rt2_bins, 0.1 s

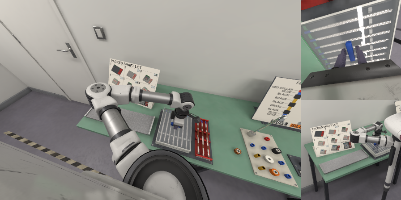R 571 -48 872, 0 1 -100, -100 0 0, 30. Base. Head 16 49. Camera 245 22 1438, 64 18 -75, 28 -96 0

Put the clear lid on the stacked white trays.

0 128 128 129 128 128 128 186 128 128 128 128 128
